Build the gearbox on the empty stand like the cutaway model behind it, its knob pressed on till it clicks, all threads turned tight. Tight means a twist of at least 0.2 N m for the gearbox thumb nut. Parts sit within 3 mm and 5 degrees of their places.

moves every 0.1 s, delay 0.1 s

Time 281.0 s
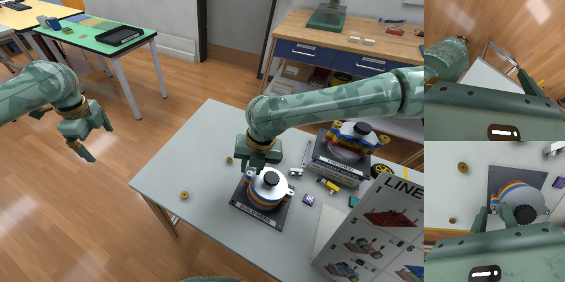C550 R530619325500600500600500492032e595537306 L416611341500600500506500600110e379558279 E500550

R501500499500447501500
R500499500500450500500
R500499500500469500500
R500500500500490500468
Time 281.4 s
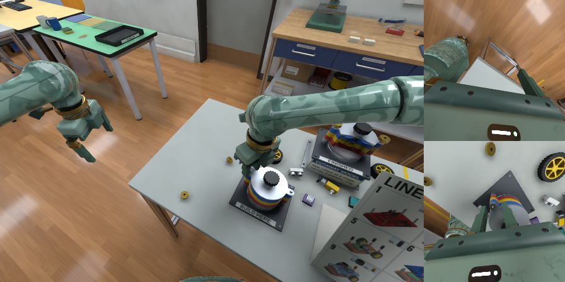C550 R530619325500600500580500560032e597542305 L416611341500600500506500600110e379558279 E500550

R500500499500503500500
R500500499500508500500
hold
hold
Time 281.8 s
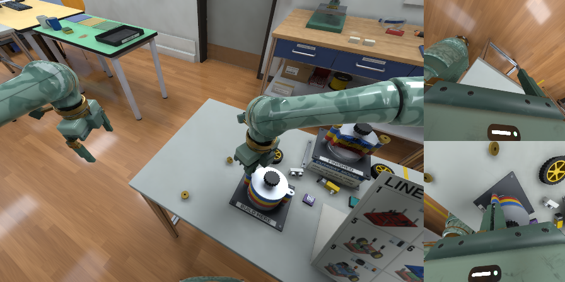C550 R530619325499600500581501558005e597542305 L416611341500600500506500600110e380558279 E500550

R502499501501502499500
hold
hold
R502499501500509500500
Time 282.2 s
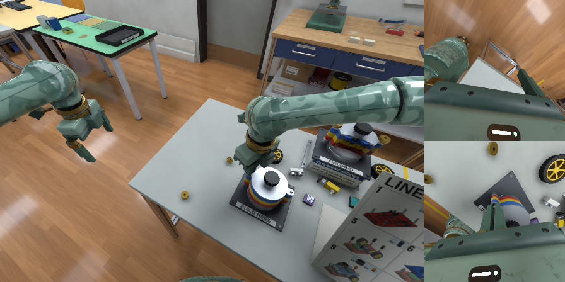C550 R530619324500600500582500557005e597542305 L416611341500600500506500600110e380558279 E500550

R502499501500517500500
R502499501500521499500
R502499501501520499500
R502499501501513499500
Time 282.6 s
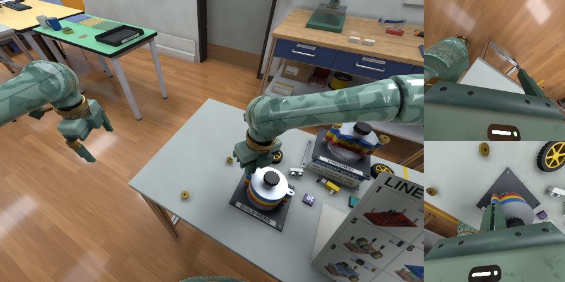C550 R530619324499600499592501538005e597541306 L416611341500600500506500600110e380558279 E500550

hold
hold
R502499502500511499500
R502499502500521499500
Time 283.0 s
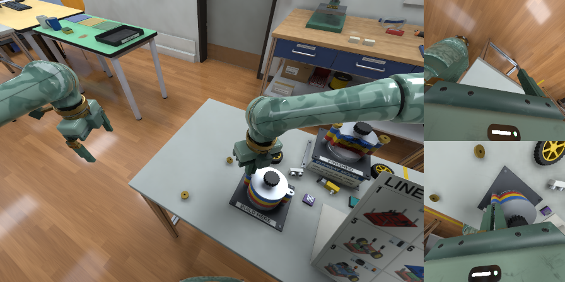C550 R530619324499600500595501530005e597540306 L416611341500600500506500600110e380558279 E500550

R502499502501526499500
R502499502501525500500
R502499502501516500500
R502499501500507499500
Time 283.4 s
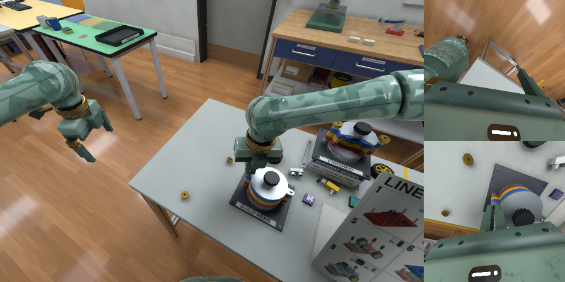C550 R530619324499600500600501498005e596538306 L416611341500600500506500600110e380558279 E500550

hold
hold
R502499501501510500500
R502499501501520500500
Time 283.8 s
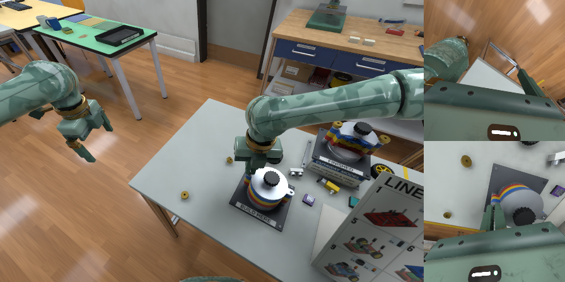C550 R530619324500600500600500494005e596538306 L416611341500600500506500600110e380558279 E500550

R502499501500524499500
R502500501500523499500
R502500501500516499500
hold
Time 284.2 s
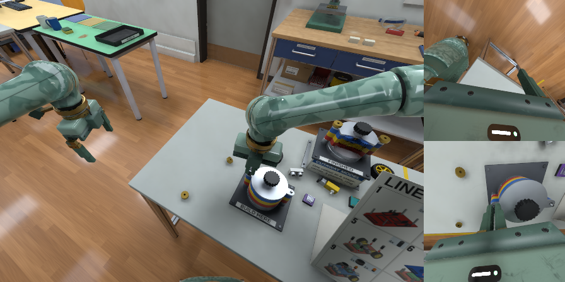C550 R530619325499600500593500464005e595536306 L416611341500600500506500600110e380558279 E500550

hold
R502500501501508500500
R502500501501515500500
R502500501500518499500
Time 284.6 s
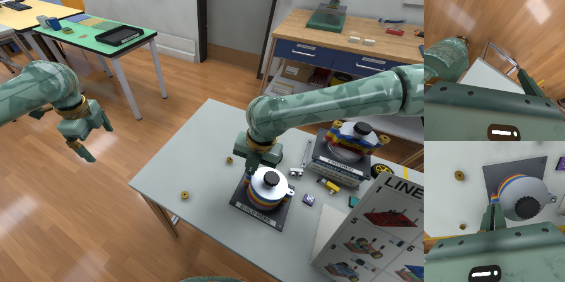C550 R530619325499600500590501456005e595536306 L416611341500600500506500600110e380558279 E500550

R502500501500518499500
R501500501500512499500
hold
hold
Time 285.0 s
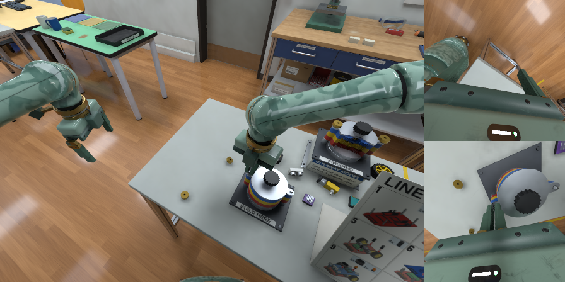C550 R530619325500600500580500440005e594534306 L416611341500600500506500600110e379558279 E500550

R501500500501501500500
hold
hold
R501500501500500500527
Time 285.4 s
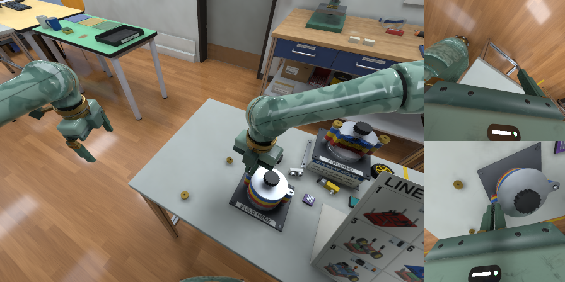C550 R530619325500600500580500440005e594534306 L416611341500600500506500600110e380558279 E500550

hold
hold
R500499499
R500499499500497500500
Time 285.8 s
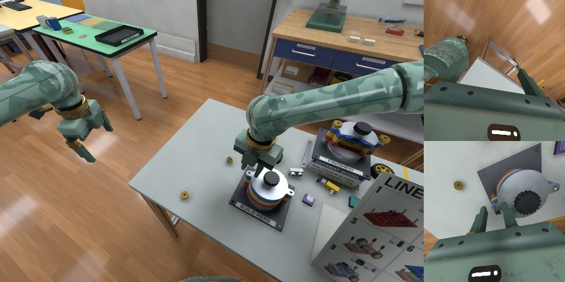C550 R531619325500600500580500440032e594534306 L416611341500600500506500600110e379558279 E500550

R500499499500479500500
R500500499501459500500
R500500500501449501500
R500499500500447501500
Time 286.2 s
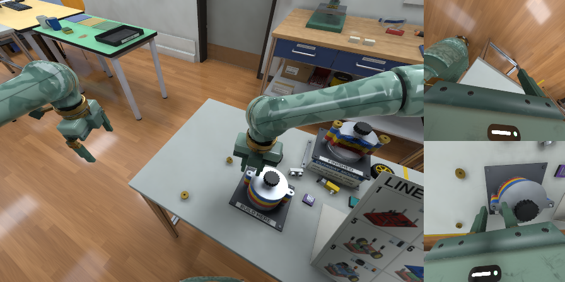C550 R531619325500600501597500475032e595536306 L416611341500600500506500600110e379558279 E500550

R500499500500446500500
R500500499500446500500
R500500499500447500500
R500500500500450500500
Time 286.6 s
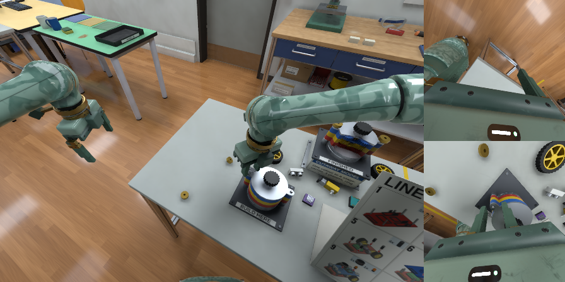C550 R531619325500600500586500551032e597541305 L416611341500600500506500600110e380558279 E500550

R500499500501468500500
R500500499500489501468
R500499499500507500500
R500499500500517500500
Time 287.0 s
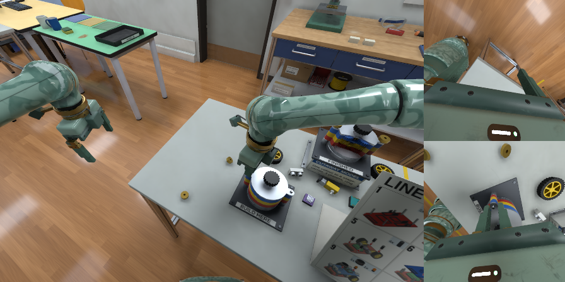C550 R530619324499600499562501578006e597543305 L416611341500600500506500600110e380558279 E500550

R502499502501521500500
R502499502500522500500
R501499502500522499500
R501499502501521499500
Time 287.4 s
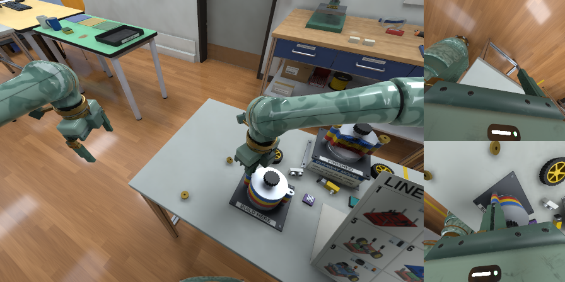C550 R530619324499600499581501558005e597542305 L416611341500600500506500600110e380558279 E500550

R501499502501514499500
hold
hold
R502499502501510500500
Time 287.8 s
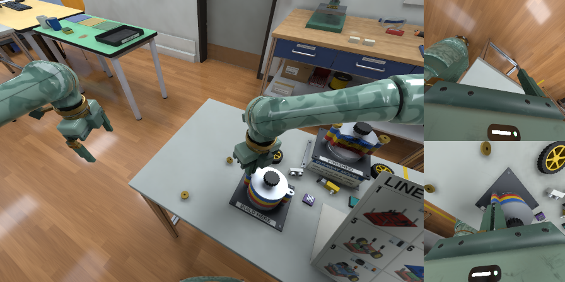C550 R530619324500600499589500545005e596541306 L416611341500600500506500600110e380558279 E500550

R502499502501518500500
R502499502501522500500
R502499502500521499500
R502499503500514499500
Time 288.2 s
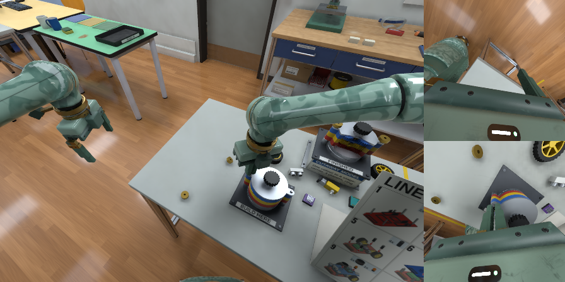C550 R530619324499600500597501523005e597540306 L416611341500600500506500600110e380558279 E500550

hold
hold
R502499503501508499500
R502499503501515499500
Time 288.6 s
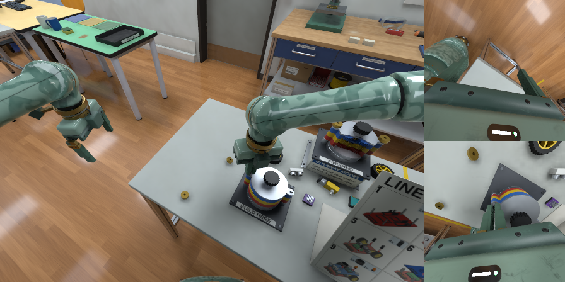C550 R530619324499600499599501515005e596539306 L416611341500600500506500600110e380558279 E500550

R502499502501518499500
R502499502501517499500
R502499502501511500500
hold
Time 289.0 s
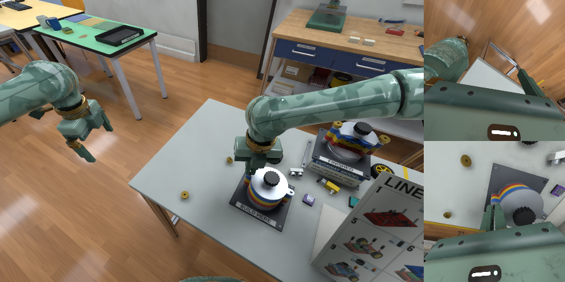C550 R530619324500600499600500493005e596538306 L416611341500600500506500600110e380558279 E500550

hold
R502499502501510499500
R502499502501520499500
R502499502501524499500
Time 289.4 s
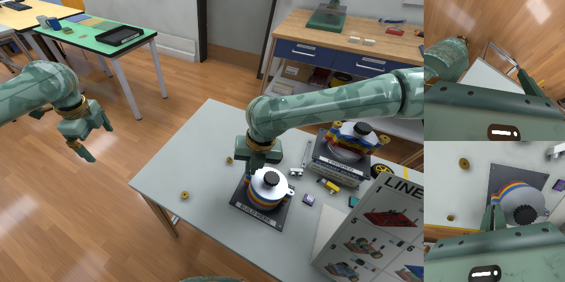C550 R530619324499600499599501483005e596538306 L416611341500600500506500600110e380558279 E500550

R502499502501522499500
R502499501500515499500
hold
hold
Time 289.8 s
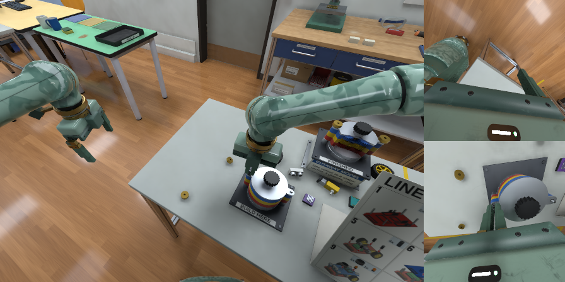C550 R530619324500600499592500460005e595536306 L416611341500600500506500600110e380558279 E500550

R502499501501508500500
R502499501501516500500e502500499
R502499501501519499500
R502499501500519499500
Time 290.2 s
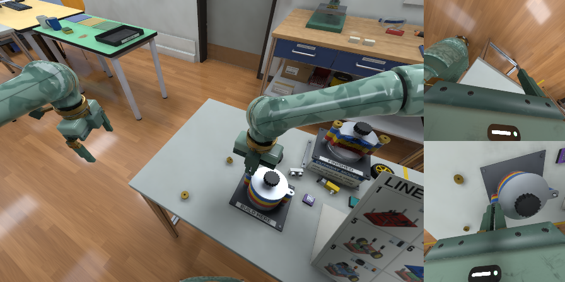C550 R530619324499600500585501448005e595536306 L416611341500600500506500600110e380558279 E500550

R502499501500512499500
hold
hold
R500500500500500500500
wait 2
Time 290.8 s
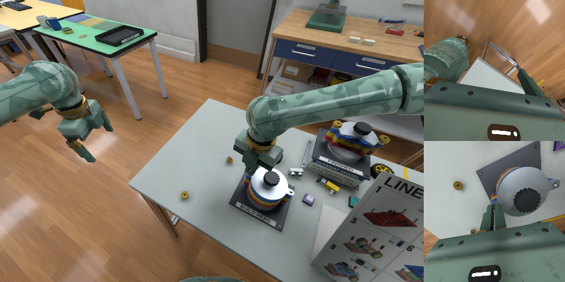C550 R530619325499600500578500437005e595535306 L416611341500600500506500600110e380558279 E500550

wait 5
R500500500500500500515
hold
R500500499500500500512
R500499499501486500500
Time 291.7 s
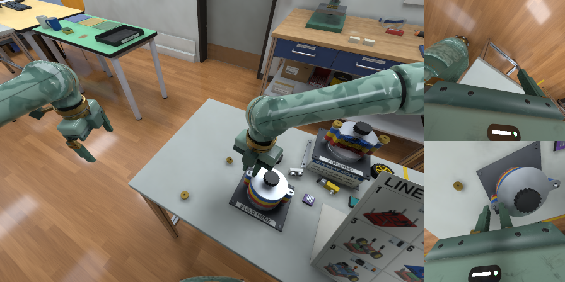C550 R530619325499600500578500437020e594535306 L416611341500600500506500600110e380558279 E500550

R501499500501464500500
R501499501500448500500
R501500500500443500500
R500500500500442501500
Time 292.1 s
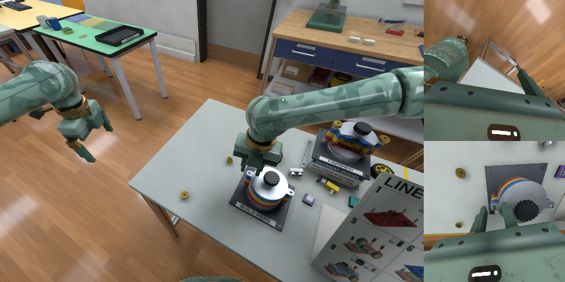C550 R530619325500600500597500477032e595538306 L416611341500600500506500600110e379558279 E500550

R500500499500442501500
R500499500501443500500
R500499500501442500500
R500500499500442500500
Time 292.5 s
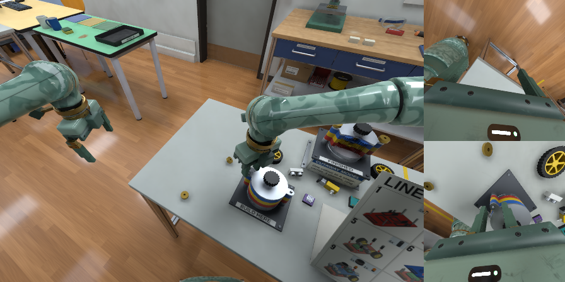C550 R530619325500600500581500558032e597542305 L416611341500600500506500600110e379558279 E500550

R500500499500442500500
R500500500500443501500
R500499500501441501500
R500499500501441500500
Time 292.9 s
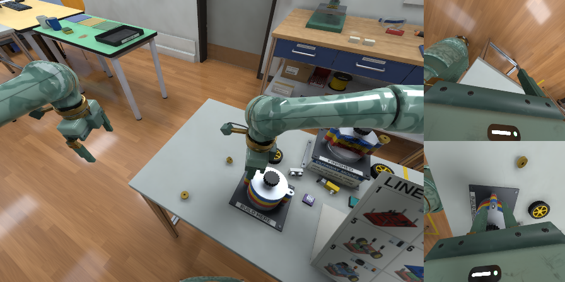C550 R530619325500600500510500599032e598547304 L416611341500600500506500600110e379558279 E500550

R500500499501442500500
R500500500500442500500
R500500500500442500500
R500499500500442501500
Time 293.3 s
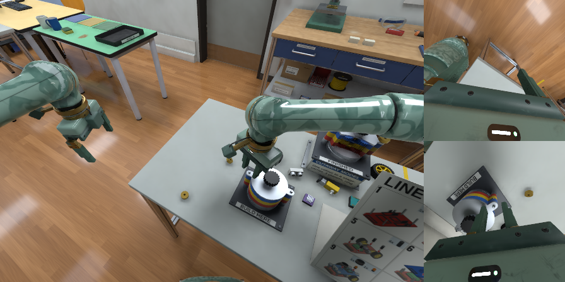C550 R531619325500600500431500573032e599551304 L416611341500600500506500600110e380558279 E500550

R500500499500442501500
R500499499501441501500
R500499500501442500500
R500500500501443500500
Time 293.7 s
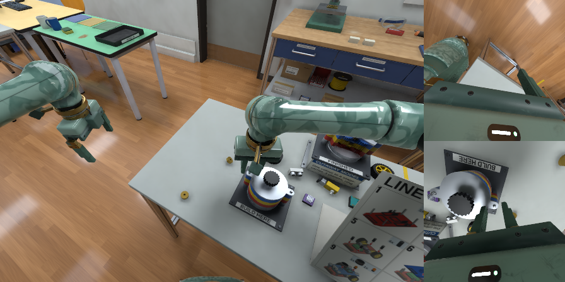C550 R530619325500600500400500495032e599556302 L416611341500600500506500600110e379558279 E500550

R500500500500443500500
R501500499500457500500
R500499499500480500488
R500499500500510500500
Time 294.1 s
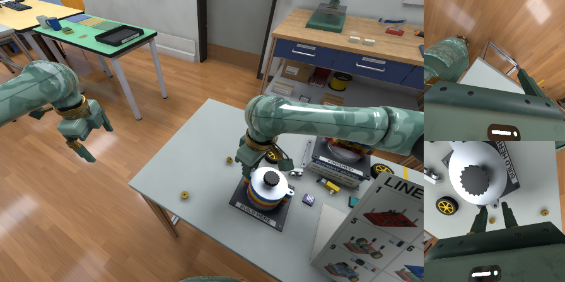C550 R531619325500600500431500427032e599559302 L416611341500600500506500600110e379558279 E500550

R500500500500539500500
R500500499500555500500
R500499499500560500500
R500499500500560500500
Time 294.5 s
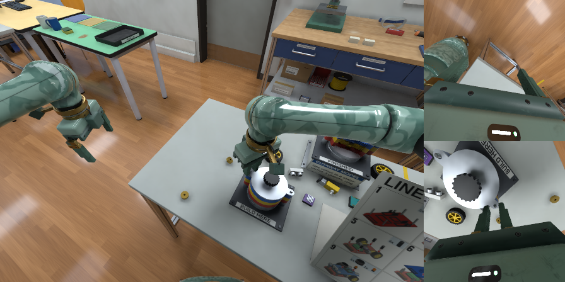C550 R531619325500600500407500463020e599557302 L416611341500600500506500600110e379558279 E500550

R500500500500560500500
R500500499499561499500
R500500499499561499500
R500499500500560500500
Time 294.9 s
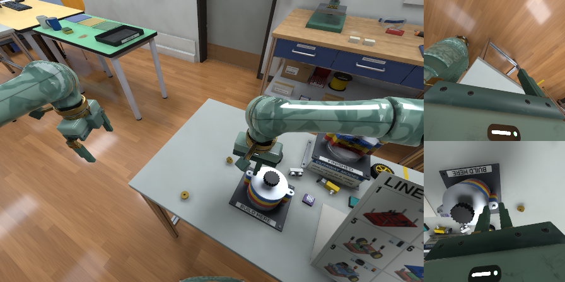C550 R530619325500600500413500549020e599552303 L416611341500600500506500600110e379558279 E500550

R500499499500560500500
R501499499500561500500
R500500500500560499500
R500500500499560499500
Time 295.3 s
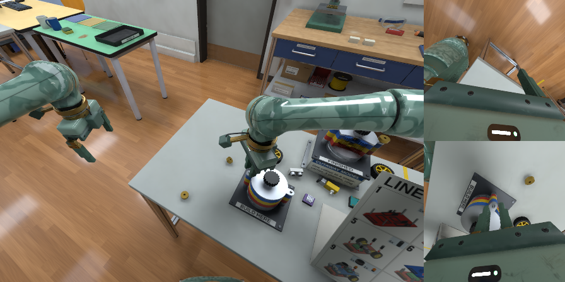C550 R531619325500600500483499599020e599548304 L416611341500600500506500600110e379558279 E500550

R500499499499560500500
R500499499500561500500
R500499499500561500500
R500500500500560500500
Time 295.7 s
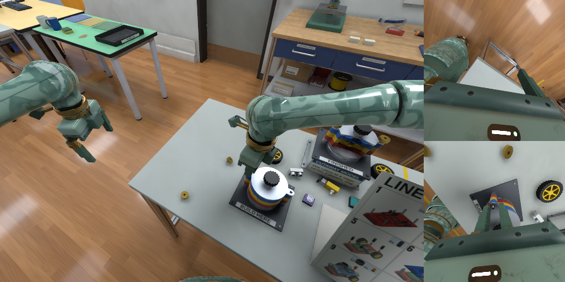C550 R530619325500600500566500575020e597543305 L416611341500600500506500600110e379558279 E500550

R500500500499561499500
R501499500499560499500
R500499499500560500500
R500500499500561500500
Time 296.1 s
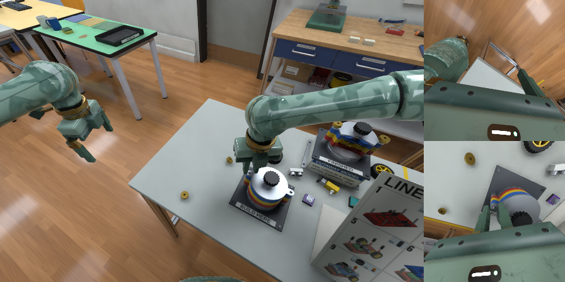C550 R531619325500600500600500497020e595538306 L416611341500600500506500600110e380558279 E500550

R500500499500560500500
R500499499500545499500
R500499499500521500500
hold
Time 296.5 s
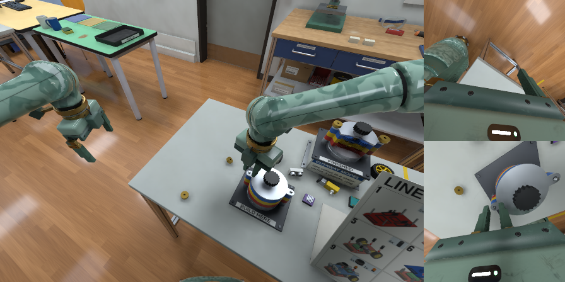C550 R530619325500600500567500425020e593533306 L416611341500600500506500600110e379558279 E500550

R501500500500500500500
hold
hold
R500499499500500500512
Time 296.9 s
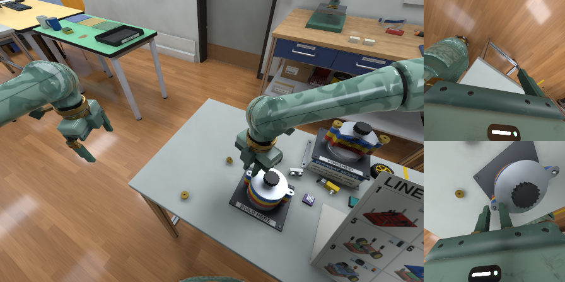C550 R531619325500600500563500423020e593533306 L416611341500600500506500600110e379558279 E500550

R500499499500486500500
R500500500500465500500
R500500500500451501500
R500500500500447501500
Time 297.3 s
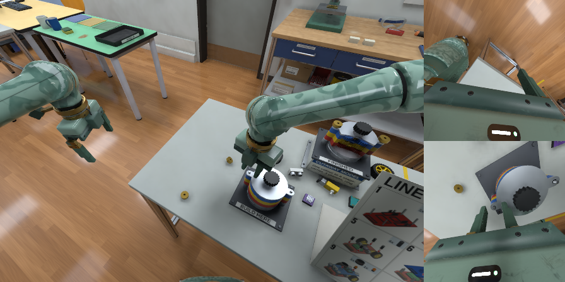C550 R530619325500600500580500439032e594534306 L416611341500600500506500600110e379558279 E500550

R500499499500447500500
R500500499500447500500
R500500500500447501500
R500500500501447501500
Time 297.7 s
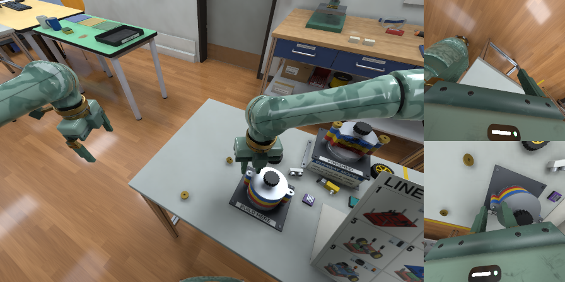C550 R531619325500600500599500513032e596539306 L416611341500600500506500600110e380558279 E500550

R500499499501446501500
R500499499500447500500
R500500500500446500500
R500500500501447500500
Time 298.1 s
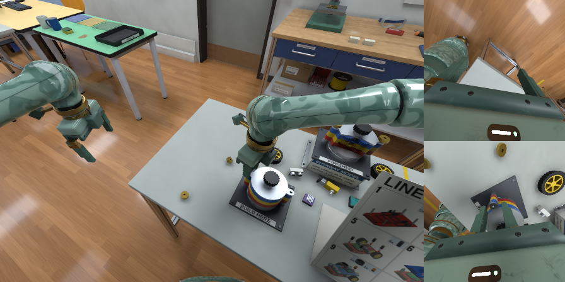C550 R530619325499600500568500573032e597543305 L416611341500600500506500600110e379558279 E500550

R500500499501461500500
R500499500500482500468
R500500500500507500500
R500500500500531500500
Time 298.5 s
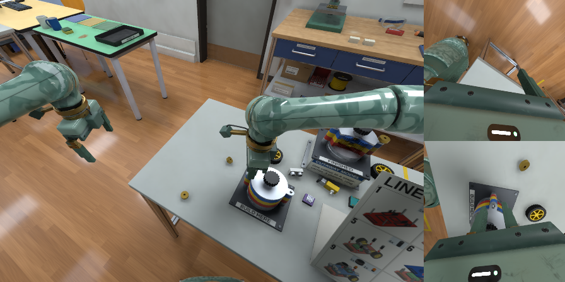C550 R531619325500600500510500599032e598546305 L416611341500600500506500600110e379558279 E500550

R500499499500544500500
R500499499500548500500
R500499499500549500500
R502500502500548499500
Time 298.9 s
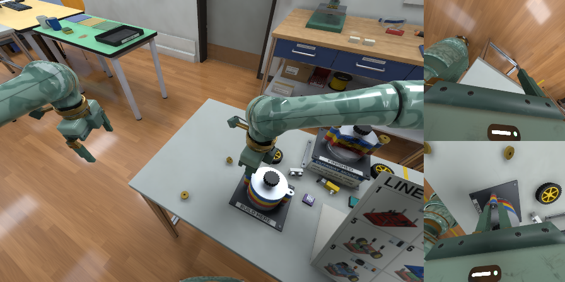C550 R530619324499600500561500579005e597543305 L416611341500600500506500600110e379558279 E500550

R502502501499541500500
R501501500500531500500
R500501500500524499500
R500501500500521499500
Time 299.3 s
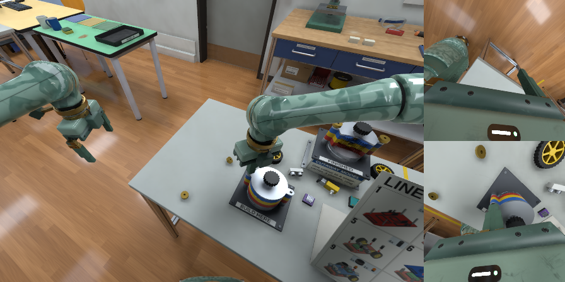C550 R531619325499600500595500531000e597540305 L416611341500600500506500600110e380558279 E500550

R500501500500515500500
hold
hold
R500501500500502500500
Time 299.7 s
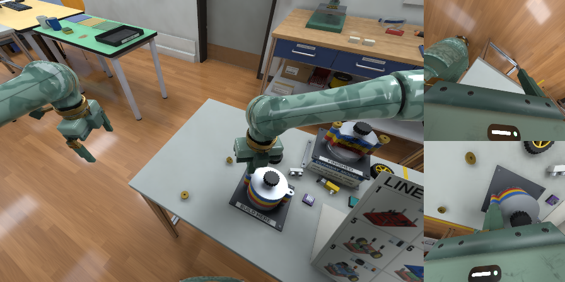C550 R531619325500600500600500509000e596539306 L416611341500600500506500600110e380558279 E500550

R500501500500510500500
R500501500500518500500
R500501500500523500500
R500501499500523500500
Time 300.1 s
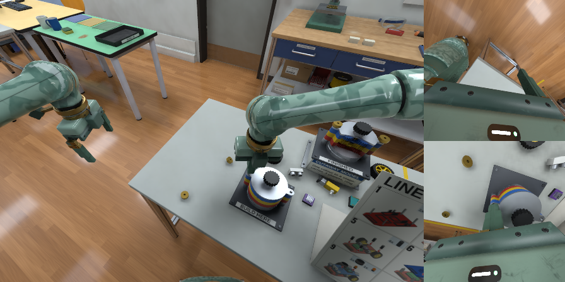C550 R531619325500600500600500495000e596538306 L416611341500600500506500600110e380558279 E500550

R500501499500515500500
hold
hold
R500501500500509500500
